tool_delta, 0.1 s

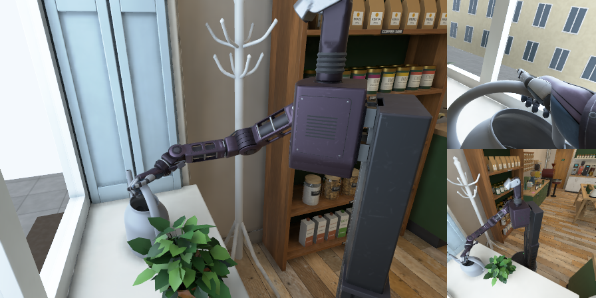R -277 468 739, -16 79 -59, -84 -43 -34, 0, tips 54 80 67, 19 48 82, 4 49 86, -10 45 81, -25 41 69. Camera 657, -1 37 93, 100 2 0

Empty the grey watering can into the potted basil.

R499499502500500500500t500500500i499494494m500493493r501493493l502496494
